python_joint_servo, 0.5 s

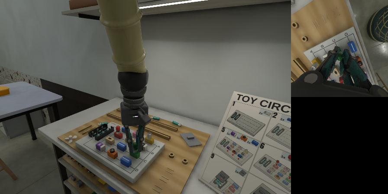R joints 148 29 -15 112 -30 -32 -22, 614 -514 885, 0 0 -100, -34 94 0, 14. Torso joints 595. Camera 197 -602 1213, 93 12 -35, 13 -99 1
arm.servo_j([2.589, 0.506, -0.261, 1.960, -0.524, -0.557, -0.389])
arm.gripper.move(0.014)
torso.move(0.595)

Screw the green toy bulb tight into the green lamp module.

arm.servo_j([2.518, 0.317, -0.384, 1.954, -0.038, -0.504, 0.367])
arm.gripper.move(0.012)
